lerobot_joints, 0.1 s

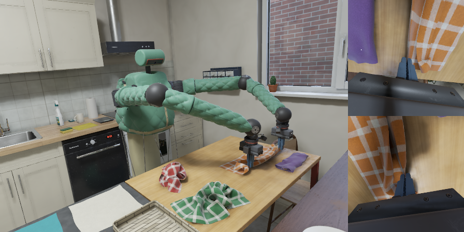R joints 99 11 -121 74 -70 66 -31, 884 59 158, -5 0 -100, 100 -4 -5, 2. L joints 95 45 -112 81 97 -74 -58, 894 371 160, -4 0 -100, -100 3 4, 2. Torso joints 694. Base. Camera 1498 -898 707, -77 60 -23, 63 78 -8
{"right_j1.pos": 98.8, "right_j2.pos": 10.6, "right_j3.pos": -120.7, "right_j4.pos": 74.2, "right_j5.pos": -70.2, "right_j6.pos": 66.0, "right_j7.pos": -31.4, "right_grip.pos": 2, "left_j1.pos": 94.6, "left_j2.pos": 45.2, "left_j3.pos": -112.3, "left_j4.pos": 80.9, "left_j5.pos": 97.2, "left_j6.pos": -73.5, "left_j7.pos": -58.2, "left_grip.pos": 2, "t1.pos": 694.3, "forward.pos": 0.0, "left.pos": 0.0, "turn_left.pos": 0.0}

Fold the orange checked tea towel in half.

{"right_j1.pos": 100.3, "right_j2.pos": 11.1, "right_j3.pos": -120.9, "right_j4.pos": 76.3, "right_j5.pos": -71.2, "right_j6.pos": 65.4, "right_j7.pos": -29.7, "right_grip.pos": 5, "left_j1.pos": 95.7, "left_j2.pos": 46.4, "left_j3.pos": -112.3, "left_j4.pos": 83.0, "left_j5.pos": 96.3, "left_j6.pos": -72.9, "left_j7.pos": -57.1, "left_grip.pos": 4, "t1.pos": 693.7, "forward.pos": 0.1, "left.pos": -0.1, "turn_left.pos": 0.0}
